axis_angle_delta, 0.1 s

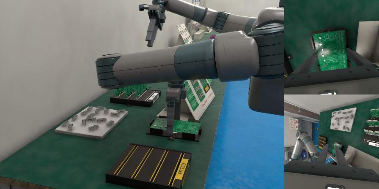R 622 -244 338, -11 70 -71, 11 -70 -71, 30. L 423 -77 28, 1 -1 -100, 17 -99 1, 128. Base. Camera 27 980 516, 44 -85 -30, -89 -46 1

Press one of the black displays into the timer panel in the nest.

left position: 1.2 0.7 3.5; rotation: 1.00 -0.01 -0.06 0.1
base: 0.0 0.0 0.0
